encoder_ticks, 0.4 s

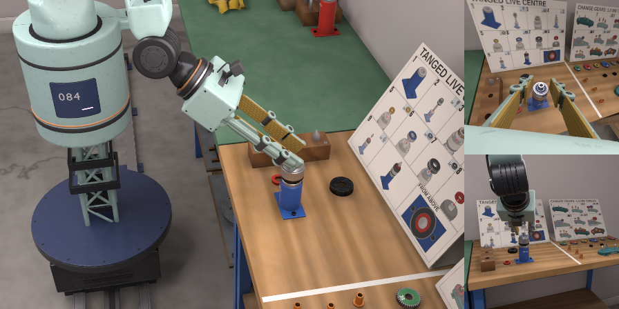R joints -21 39 129 124 45 12, 670 462 154, 28 74 -61, 94 -35 0, 47. Torso joints 159. Camera 1600 154 940, -76 15 -63, 19 98 0
1806,2494,3517,3458,2560,2187,47,159

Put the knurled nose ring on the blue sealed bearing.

1797,2462,3474,3314,2477,2316,72,159
